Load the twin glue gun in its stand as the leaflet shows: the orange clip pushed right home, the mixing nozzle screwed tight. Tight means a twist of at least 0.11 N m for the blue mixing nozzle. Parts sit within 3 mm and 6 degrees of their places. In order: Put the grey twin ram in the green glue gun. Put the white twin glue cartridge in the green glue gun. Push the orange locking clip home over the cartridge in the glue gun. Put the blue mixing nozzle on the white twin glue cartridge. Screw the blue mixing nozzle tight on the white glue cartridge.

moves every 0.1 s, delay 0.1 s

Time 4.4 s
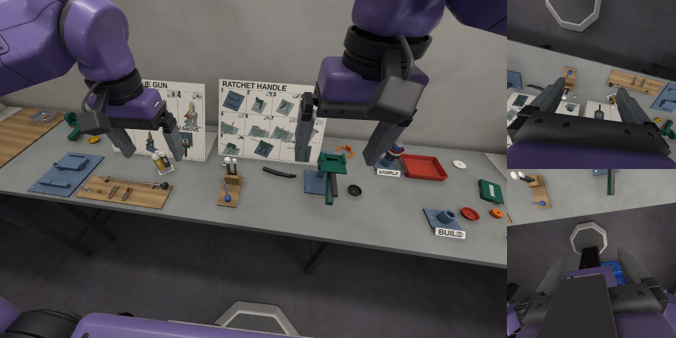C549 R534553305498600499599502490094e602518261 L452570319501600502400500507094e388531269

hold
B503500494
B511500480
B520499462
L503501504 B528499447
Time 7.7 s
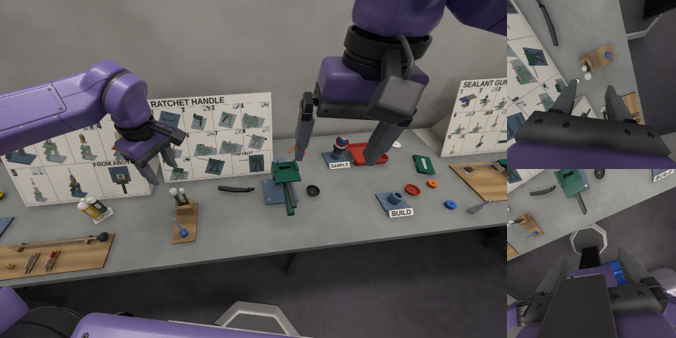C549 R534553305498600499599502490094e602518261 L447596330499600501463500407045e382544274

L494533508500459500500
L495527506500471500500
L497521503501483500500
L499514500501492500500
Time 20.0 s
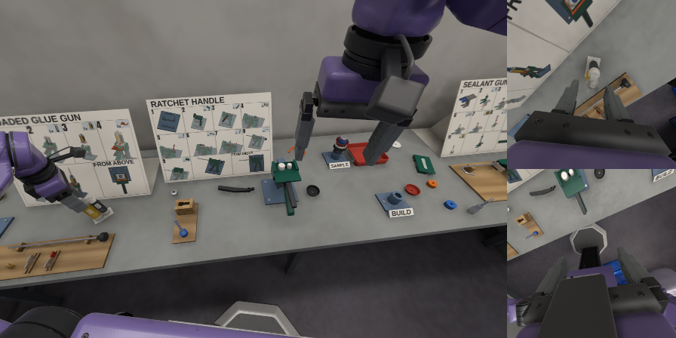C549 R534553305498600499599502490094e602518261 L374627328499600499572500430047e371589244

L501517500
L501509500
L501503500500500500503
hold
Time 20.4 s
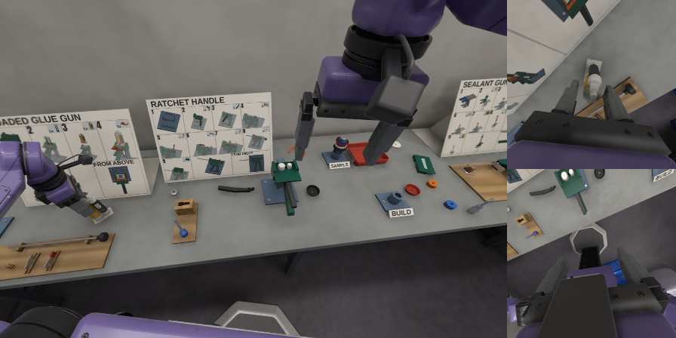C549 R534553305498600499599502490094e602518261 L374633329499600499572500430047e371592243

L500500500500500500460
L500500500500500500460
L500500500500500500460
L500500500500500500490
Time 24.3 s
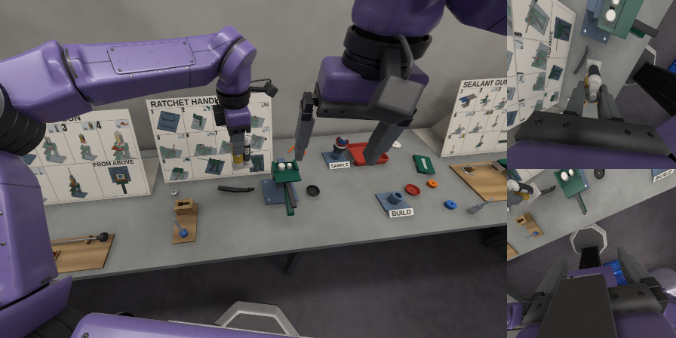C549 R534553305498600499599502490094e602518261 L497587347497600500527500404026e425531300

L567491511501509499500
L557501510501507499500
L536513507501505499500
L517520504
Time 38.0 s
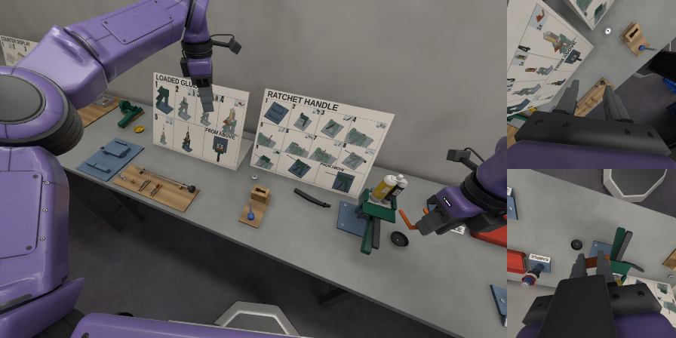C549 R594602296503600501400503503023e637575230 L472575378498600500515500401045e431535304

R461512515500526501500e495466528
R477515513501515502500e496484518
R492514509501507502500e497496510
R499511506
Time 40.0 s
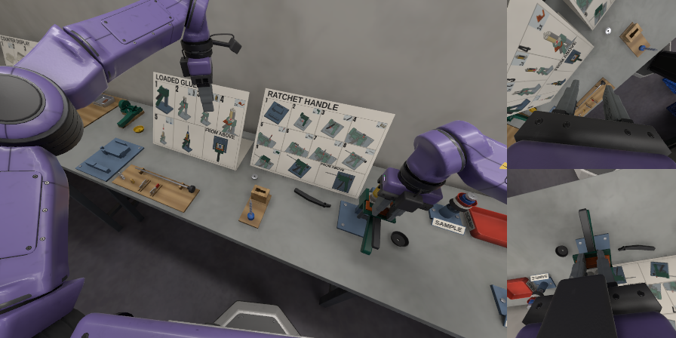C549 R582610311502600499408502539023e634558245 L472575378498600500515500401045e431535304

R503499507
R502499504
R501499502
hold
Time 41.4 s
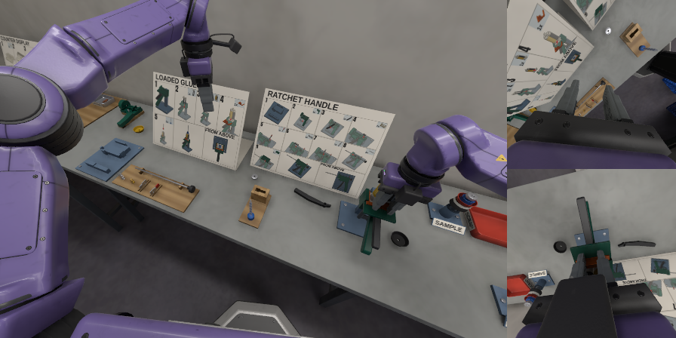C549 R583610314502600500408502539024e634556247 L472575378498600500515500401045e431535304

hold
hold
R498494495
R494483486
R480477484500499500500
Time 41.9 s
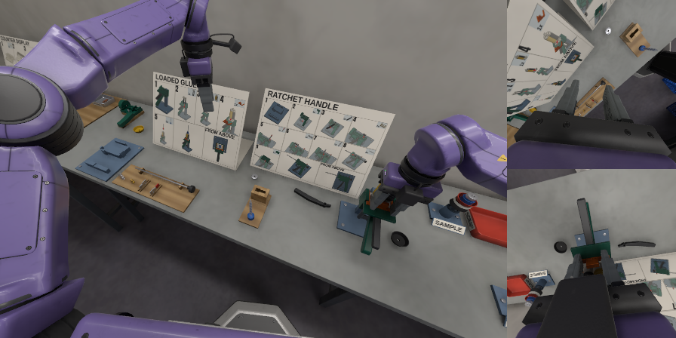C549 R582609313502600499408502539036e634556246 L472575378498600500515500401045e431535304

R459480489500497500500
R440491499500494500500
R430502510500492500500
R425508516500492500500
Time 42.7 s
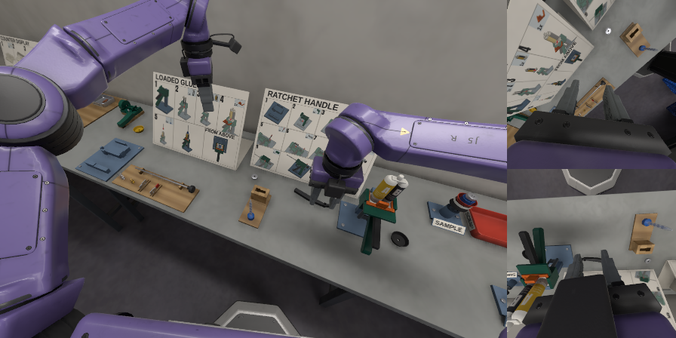C549 R537606317503600500403503524036e610539278 L472575378498600500515500401045e431535304

R423511517501492502500
R426510517501492501500
R429509517501492501500
R441510516501493501500
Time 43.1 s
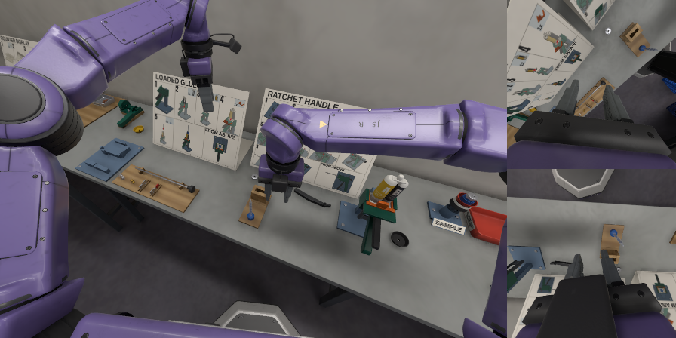C549 R513610322503600500401503515036e593538289 L472575378498600500515500401045e431535304

R458512512501495501500
R476514508
R489513504
R497510501
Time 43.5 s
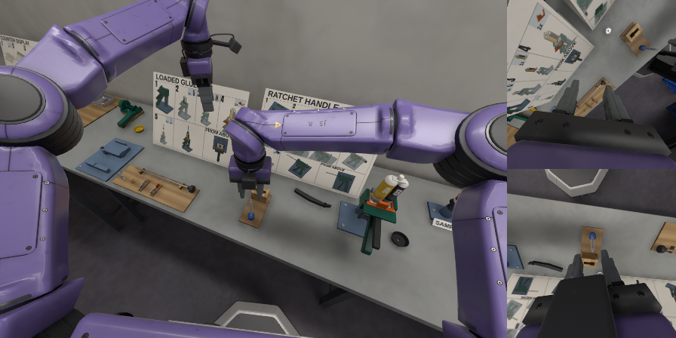C549 R499614325503600501400503509036e577541296 L472575378499600500515500401045e431535304

R500507500
R500505500
hold
R500502500
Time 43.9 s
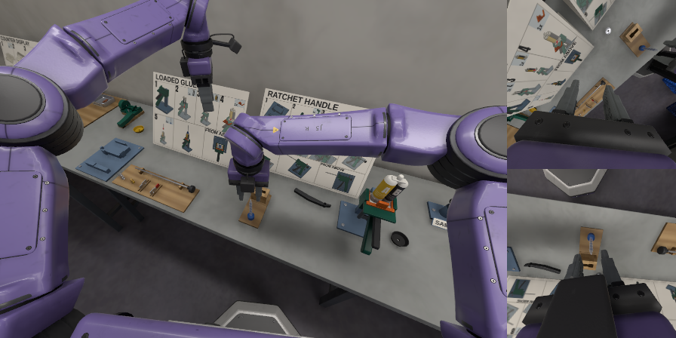C549 R498617326502600501400502509036e576543297 L472575378498600500515500401045e431535304

hold
hold
hold
R500511500500500500503
R500522500500500500495
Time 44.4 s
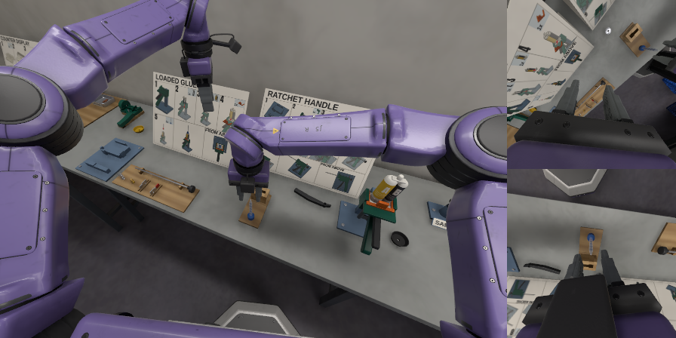C549 R498617326502600501400502509036e576543298 L472575378498600500515500401045e431535304

R500533500
R500535501
R501534500
R502529500500500501497
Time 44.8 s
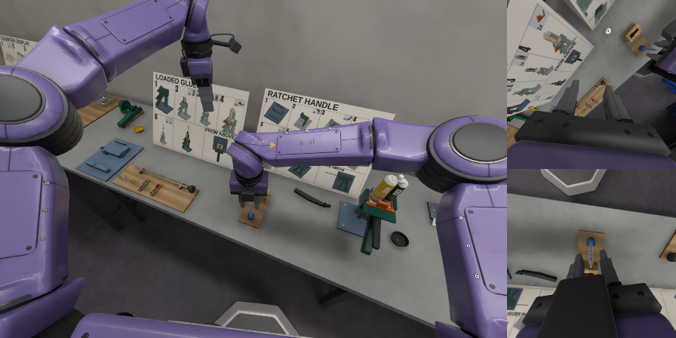C549 R498629326502600501400502509031e575548300 L472575378498600500515500401045e431535304

R502521499
R501514499
R500507500
hold
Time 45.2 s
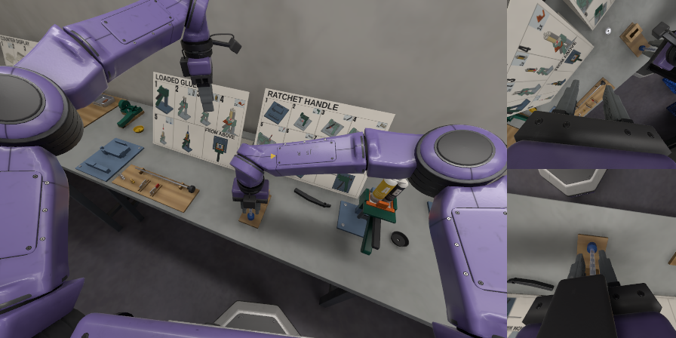C549 R499636326502600501400502509028e575553301 L472575378498600500515500401045e431535304

hold
R500500499500500500472
hold
hold
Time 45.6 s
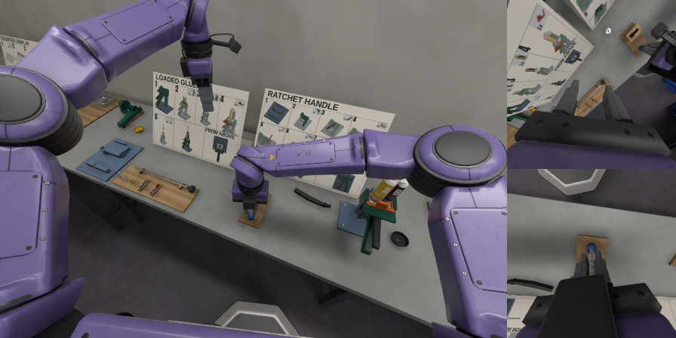C549 R499636326502600501400501509008e575553301 L472575378499600500515500401045e431535304

hold
R500498500
R500487500
R500474500
R500466500
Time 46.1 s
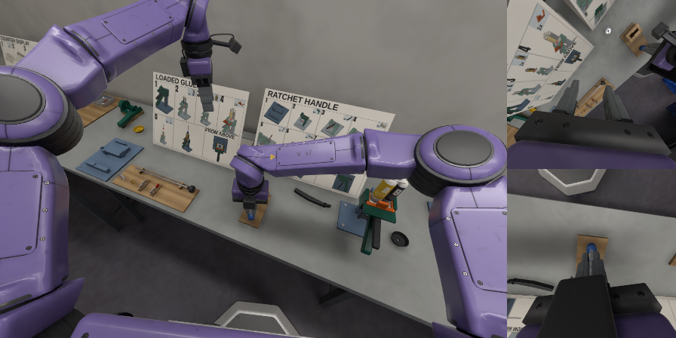C549 R499635326502600501400502509008e575552301 L472575378499600500515500401045e431535304

R501468500
R500478500
R500490500
hold
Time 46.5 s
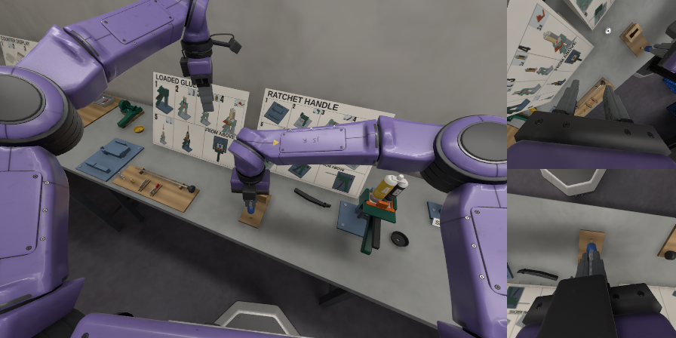C549 R499624326501600501400501509008e577547299 L472575378499600500515500401045e431535304

hold
hold
R511492499500491500500
R523483499500480500500
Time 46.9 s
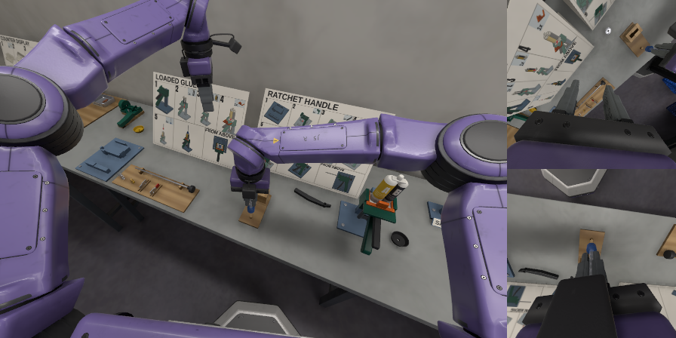C549 R499624326502600501400502509008e577547299 L472575378499600500515500401045e431535304

R539471499500468500500
R549464497500460500500
R555459497500456499500
R558457497500454499500
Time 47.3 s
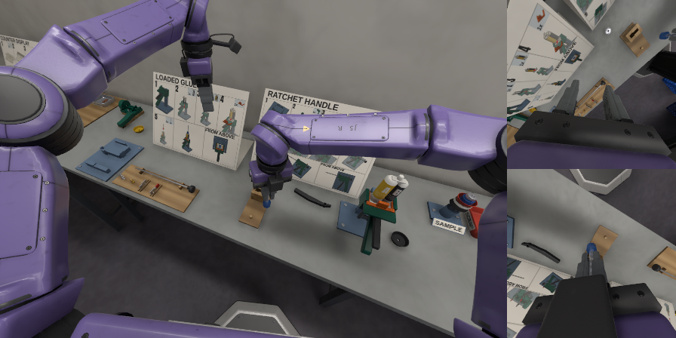C549 R513613325500600502405501468008e588542293 L472575378499600500515500401045e431535304

R559457497499454499500
R560458496499454499500
R560458496499454499500
R559457496500453499500
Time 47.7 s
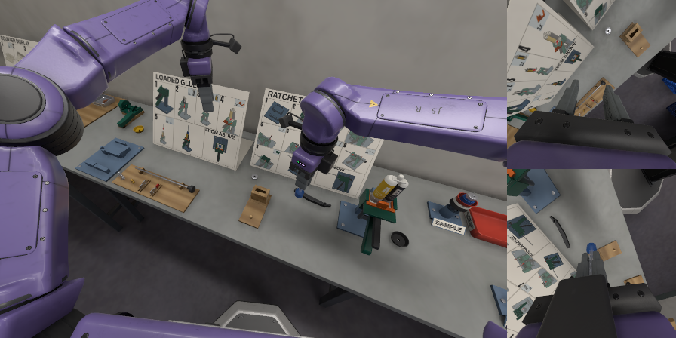C549 R538596323499600503445502417008e608535277 L472575378499600500515500401045e431535304

R559457496500453499500
R558458496500453499500
R558458497499454499500
R558458498499454498500
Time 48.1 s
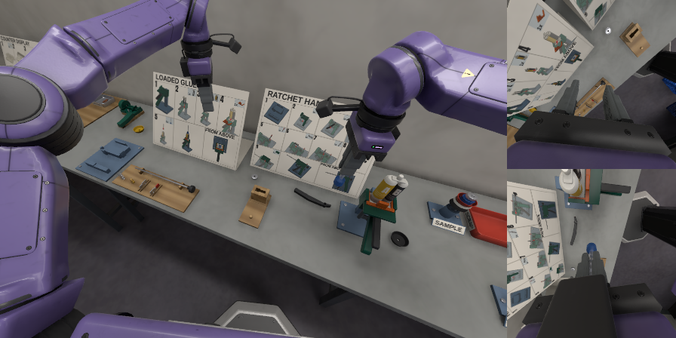C549 R557582322498600503493503400008e616534266 L472575378499600500515500401045e431535304

R559457498499454498500
R557460497500454499500
R551474496500459499500
R543491497500467499500
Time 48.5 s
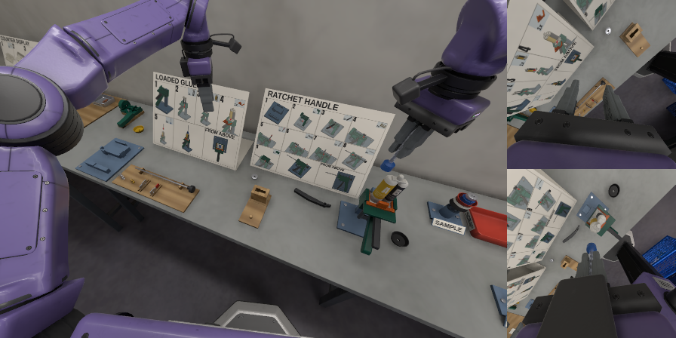C549 R581566322497600502555503416008e622533252 L472575378499600500515500401045e431535304

R527508498499479499500
R513516499
R504517499
R501512499500500499500
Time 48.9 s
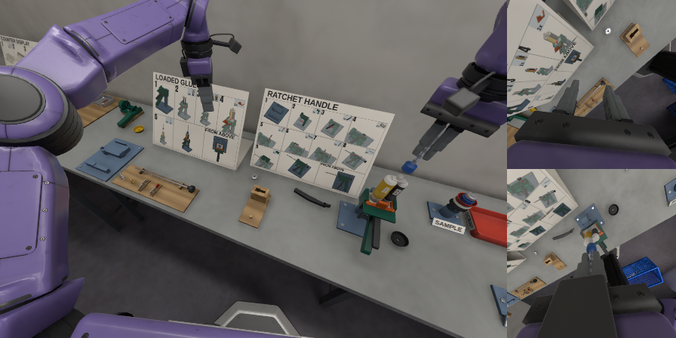C549 R588570321497600500569502428008e624535249 L472575378498600500515500401045e431535304

R500508499
R500505500
hold
hold
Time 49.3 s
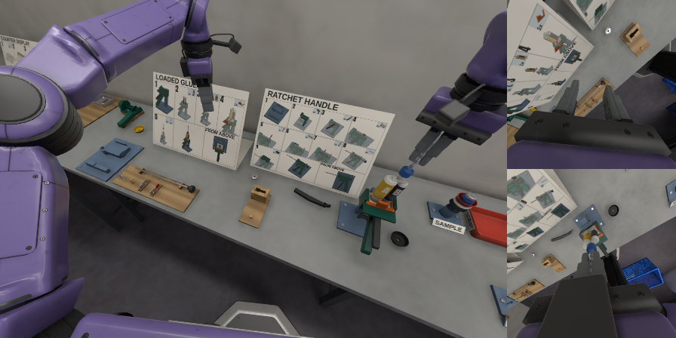C549 R588573321498600500569502428008e625537249 L472575378498600500515500401045e431535304

hold
hold
R499504500
R498507500
R499510500
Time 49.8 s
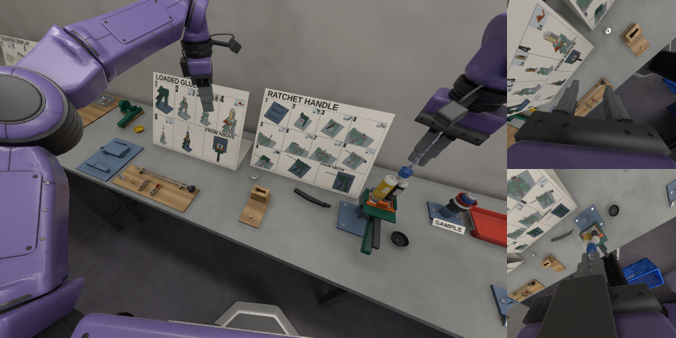C549 R588574321498600500569502428008e625537249 L472575378498600500515500401045e431535304

R500508500500503500500
R500505500500517500500
R500503500500533500500
R500503500500549500500
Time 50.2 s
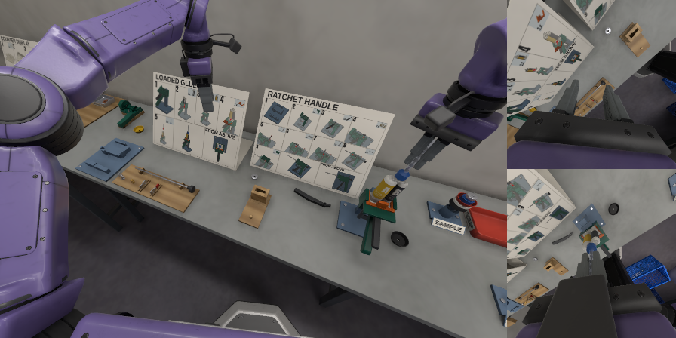C549 R588576321498600501560502420008e626538250 L472575378498600500515500401045e431535304

R500503500500559501500
R500503500500565501500
R500503500500566501500
R499503500500566500500
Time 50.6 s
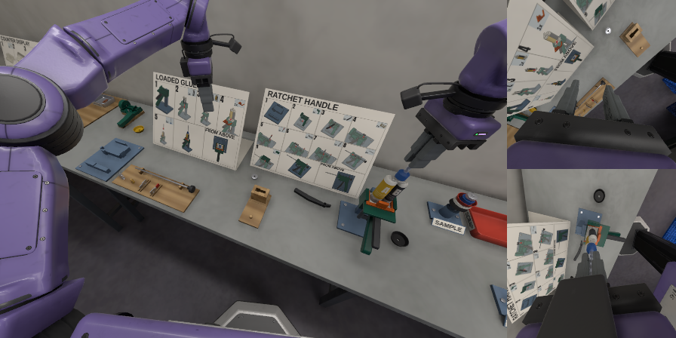C549 R587576321499600502491502400008e626539250 L472575378498600500515500401045e431535304

R499503501500566500500
R500503500500567500500
R501503500500567501500
R501502500500567501500e504509502
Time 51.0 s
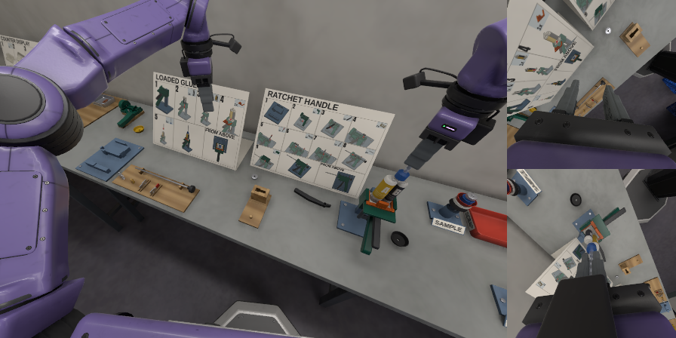C549 R586576321501600502420502440008e626540251 L472575378499600500515500401045e431535304

R500502501500566500500
R500502500500566500500
R500502500500566500500
R500502500500567500500
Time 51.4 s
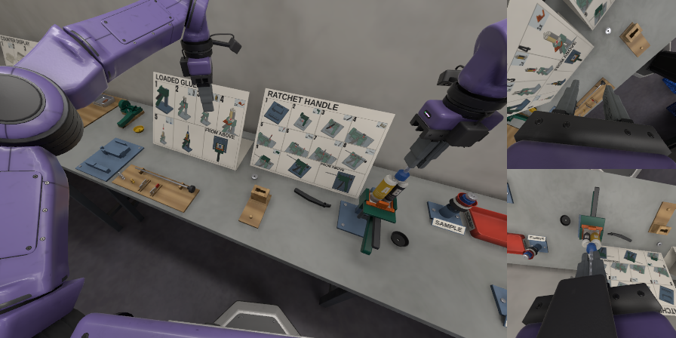C549 R586576321502600501402502518008e627542251 L472575378499600500515500401045e431535304

R500502500500567500500
R500502500500566500500
R500502500500566500500
R500502500500566500500
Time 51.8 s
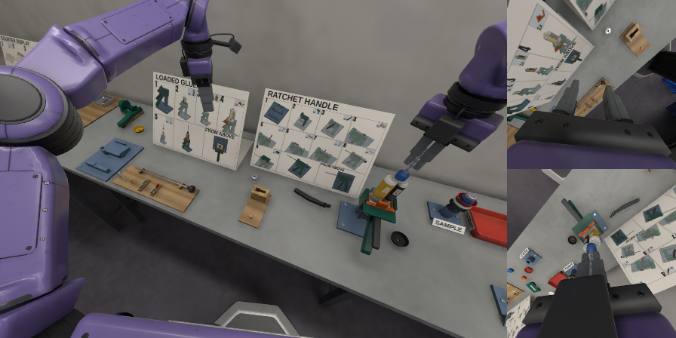C549 R586576322502600499448502585008e628543252 L472575378499600500515500401045e431535304

R500502500500567500500
R500502500500567500500
R500502500500566500500
R500502500500566500500
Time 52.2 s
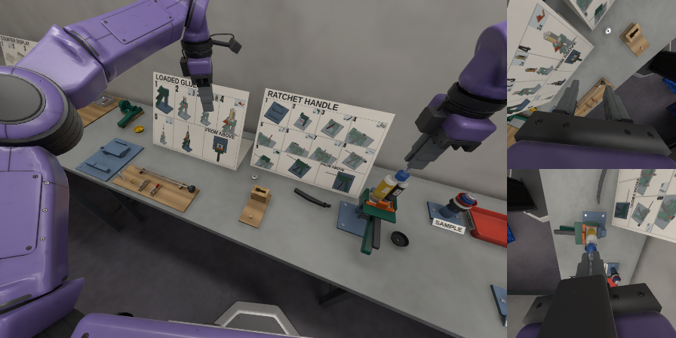C549 R587576323501600498538501592008e628545253 L472575378499600500515500401045e431535304

R500502500500566500500
R500502500500567500500
R500502500500565500500
R500502500500560500500
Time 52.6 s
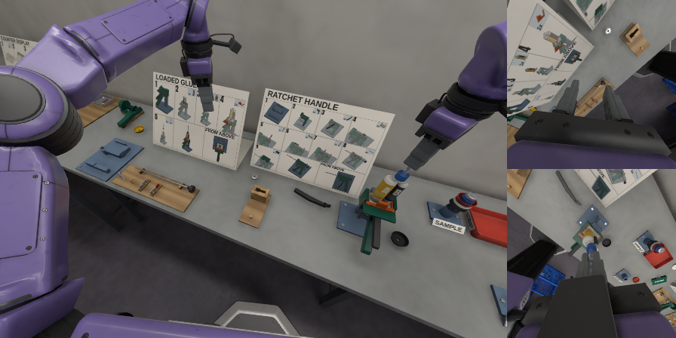C549 R588576323499600498590501543008e629546253 L472575378499600500515500401045e431535304

R500502501500551500500
R500502501500533501500
hold
R500501500
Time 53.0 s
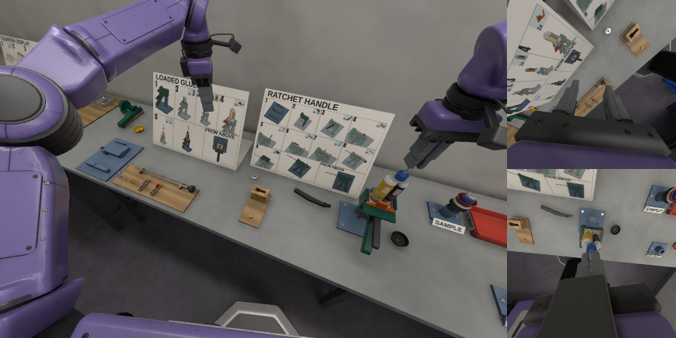C549 R588576322498600499599502489008e629547254 L472575378499600500515500401045e431535304

R500501500500501500500
hold
hold
R500501500500500500515
R500501501500500500512
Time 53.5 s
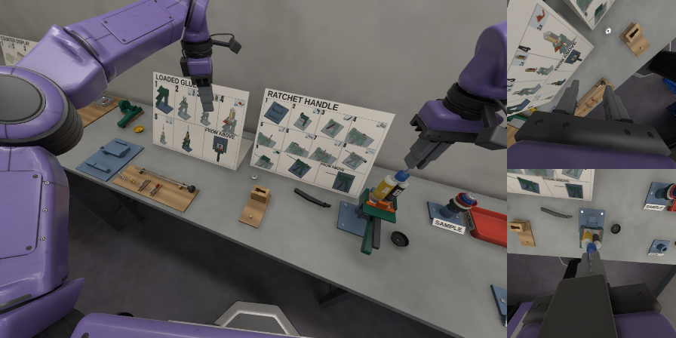C549 R588576322498600499599502487012e629548254 L472575378499600500515500401045e431535304

hold
R499499500
R499499499500497500500
R500499500500483500500
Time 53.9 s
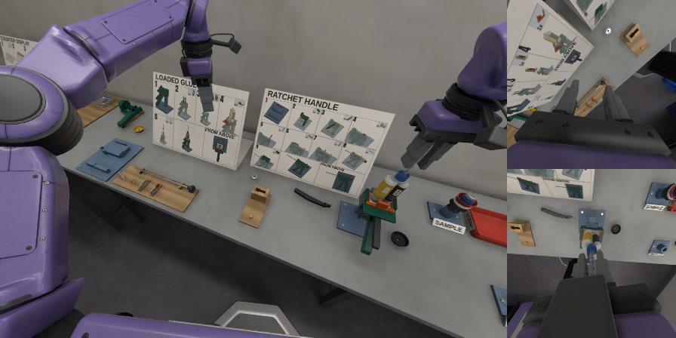C549 R588576322498600499599502487020e629548254 L472575378498600500515500401045e431535304

R501500500500467500500e500501500
R500500500500451500500
R500501500500441500500
R499500500500436500500
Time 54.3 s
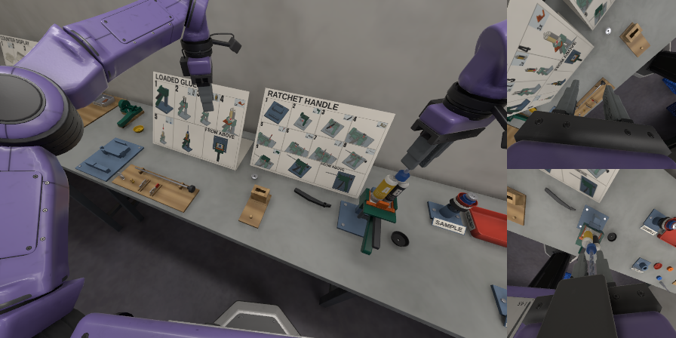C549 R588576323499600498595502531020e629547254 L472575378498600500515500401045e431535304

R500500500500434500500
R500499500500434500500
R500499500500434500500
R500499500500435500500
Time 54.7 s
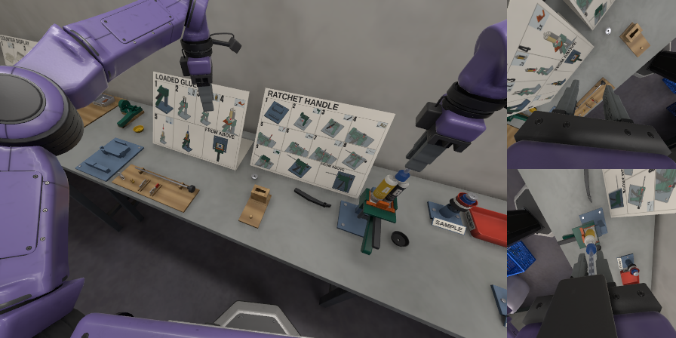C549 R587576323501600498531502595020e628545253 L472575378498600500515500401045e431535304

R500500500500435500500
R500499499500435500500
R500500499500434500500
R500499500500434500500
